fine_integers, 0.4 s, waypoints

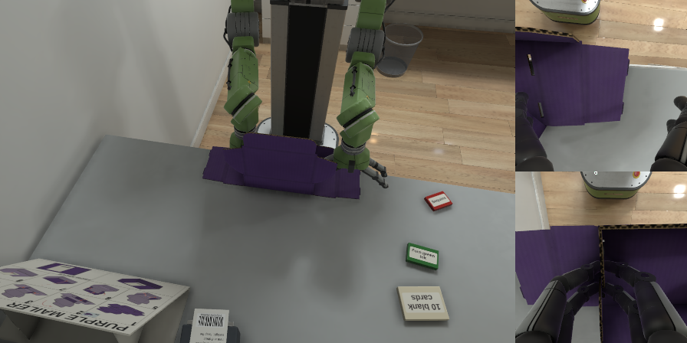R 541 -91 816, 1 1 -100, -4 100 0, 0, tips 18 -4 145, 18 9 145, -18 6 146, -18 -8 146. L 548 203 825, 1 9 -100, -4 100 9, 126, tips 18 100 127, 18 -101 130, -18 -102 128, -18 102 129. Base. Camera 1117 85 1643, -55 -14 -82, -20 98 -3
54111,-9148,81645,-608,31323,77,0,1848,-411,14515,1843,932,14526,-1842,556,14557,-1842,-795,14560,54772,20321,82492,-573,31272,1375,12610,1836,10023,12737,1842,-10085,12955,-1842,-10249,12835,-1842,10161,12901,0,0,0

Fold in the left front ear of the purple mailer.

53841,-9237,80362,-618,31433,35,20,1878,432,14147,1842,-377,14019,-1842,-821,13909,-1842,609,13965,50617,27804,82367,-558,31233,1390,12610,1836,10097,12667,1842,-10227,12825,-1842,-10249,12735,-1842,10239,12831,4,-9,-3
